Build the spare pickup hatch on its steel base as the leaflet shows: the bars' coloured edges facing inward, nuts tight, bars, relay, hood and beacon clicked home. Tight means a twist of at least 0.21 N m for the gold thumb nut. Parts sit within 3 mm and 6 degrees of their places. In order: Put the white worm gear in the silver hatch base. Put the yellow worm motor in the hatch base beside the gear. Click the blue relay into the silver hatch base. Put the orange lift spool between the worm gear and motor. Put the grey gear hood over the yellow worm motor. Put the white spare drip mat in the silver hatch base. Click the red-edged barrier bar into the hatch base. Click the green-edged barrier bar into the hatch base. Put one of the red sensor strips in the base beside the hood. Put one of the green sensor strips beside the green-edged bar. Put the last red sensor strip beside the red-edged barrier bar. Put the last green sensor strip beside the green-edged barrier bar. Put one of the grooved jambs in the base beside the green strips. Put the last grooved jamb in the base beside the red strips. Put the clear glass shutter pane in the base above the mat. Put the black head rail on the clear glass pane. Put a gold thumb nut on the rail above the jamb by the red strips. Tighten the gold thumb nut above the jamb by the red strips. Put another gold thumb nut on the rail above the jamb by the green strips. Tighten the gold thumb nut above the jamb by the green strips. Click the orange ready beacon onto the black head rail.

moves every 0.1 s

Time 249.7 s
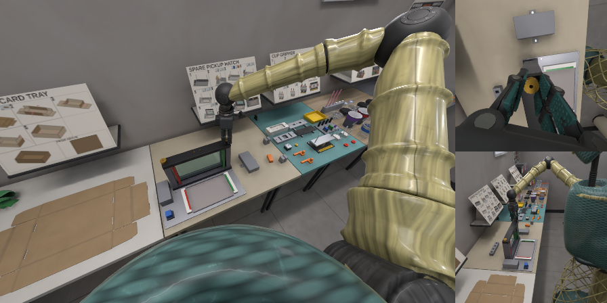C548 R497630390501600499500499400024e599522355 E489548

R500500500500457500500
R500500500500450500500
R499500500500449500500
R499500499500450500500e507514503
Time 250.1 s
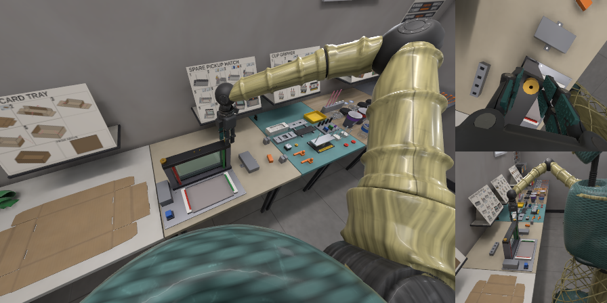C548 R497630390501600500565499424039e602527356 E489548

R499500500500450500500
R500500500499450500500
R500500500499450500500
R499499500500450501500e506512501
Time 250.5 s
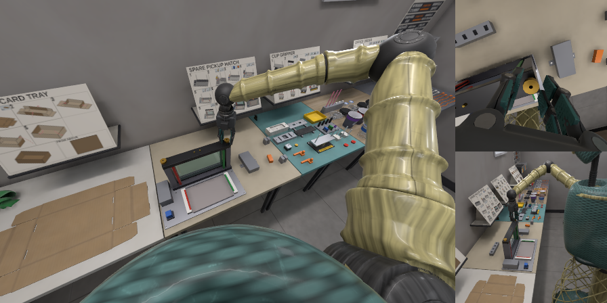C548 R497630390501600500600499490039e604532357 E489548

R499500499500450500500
R500500499500450500500
R500499500500450500500
R500500500500450500500e506511501
